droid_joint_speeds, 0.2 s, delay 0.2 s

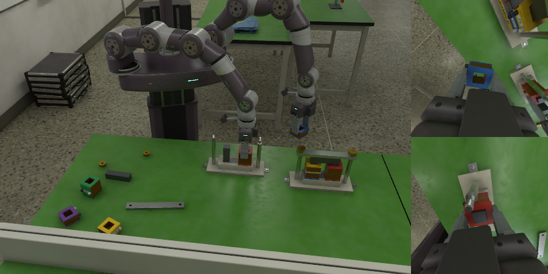R joints -56 76 3 62 0 39 -15, 346 242 93, 0 0 -100, 95 -31 0, 54. L joints 49 39 30 92 -2 18 -20, 307 483 145, 0 1 -100, 46 -89 -1, 54. Torso joints 865. Base. Camera 1422 -86 948, -81 13 -58, 17 98 -2

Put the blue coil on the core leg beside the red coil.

[-0.01, -0.01, 0.00, 0.00, 0.00, 0.01, 0.01, 0.28, -0.01, -0.02, 0.00, 0.02, 0.00, 0.00, 0.01, 0.54, 0.000, 0.000, 0.000, 0.00]
